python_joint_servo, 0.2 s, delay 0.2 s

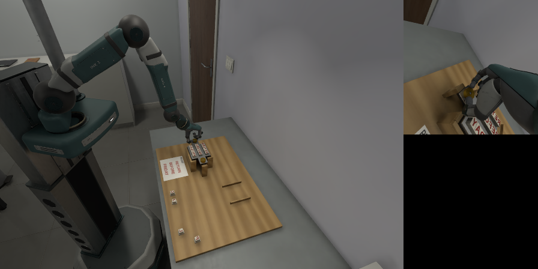R joints -37 53 117 -28 -11, 457 314 99, 9 -8 -99, 69 72 1, 11, tips 13 28 108, 20 64 108, 6 43 65. Torso joints 790. Base. Camera 667 -475 773, -17 77 -61, 98 22 1
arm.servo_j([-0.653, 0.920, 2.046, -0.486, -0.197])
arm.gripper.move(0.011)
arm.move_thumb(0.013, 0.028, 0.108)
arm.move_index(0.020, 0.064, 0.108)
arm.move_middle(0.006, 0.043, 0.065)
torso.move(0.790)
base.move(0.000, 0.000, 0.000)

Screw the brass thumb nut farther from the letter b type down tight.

arm.servo_j([-0.633, 0.923, 2.048, -0.475, 0.079])
arm.gripper.move(0.000)
arm.move_thumb(0.020, 0.050, 0.094)
arm.move_index(0.022, 0.043, 0.096)
arm.move_middle(0.006, 0.045, 0.063)
